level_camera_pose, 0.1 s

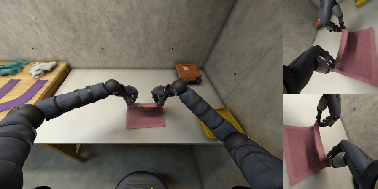R 98 547 428, 9 99 8, -72 0 70, 1, tips 15 35 125, 21 53 126, 4 50 126, -12 47 122, -28 49 110. L -61 547 428, -8 99 9, -75 0 -67, 3, tips 15 -36 125, 21 -55 126, 4 -54 125, -13 -49 121, -28 -50 109. Base. Head 0 49. Camera 668, 0 75 66, 100 0 0
R525637357509599508428500570001t500500500i500500500m500500500r500500500l500500500 L485637357492599509425500433003t500500500i500500500m500500500r500500500l500500500 B500500500 E500500

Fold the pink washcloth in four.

R525639359509599509428500570000t500503499i500497499r500501500l500501500 L484639359492599509425500433000t501497499i500502500m500500501r500499500
